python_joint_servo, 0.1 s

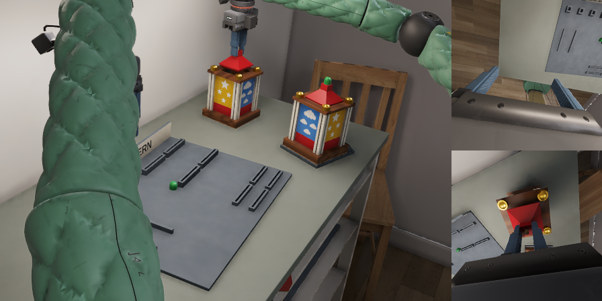R joints 108 46 -99 66 -80 98 25, 942 -475 213, 0 0 -100, -10 -99 0, 21. L joints 118 59 -90 105 111 -109 49, 687 361 340, 0 0 -100, 0 -100 0, 110. Torso joints 530. Base. Camera 216 852 709, 42 -77 -48, -85 -52 8
right.servo_j([1.884, 0.805, -1.725, 1.153, -1.404, 1.717, 0.445])
right.gripper.move(0.021)
left.servo_j([2.067, 1.036, -1.572, 1.825, 1.929, -1.908, 0.850])
left.gripper.move(0.110)
torso.move(0.530)
base.move(0.000, 0.000, 0.000)

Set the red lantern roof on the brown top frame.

right.servo_j([1.878, 0.807, -1.725, 1.156, -1.406, 1.710, 0.446])
right.gripper.move(0.017)
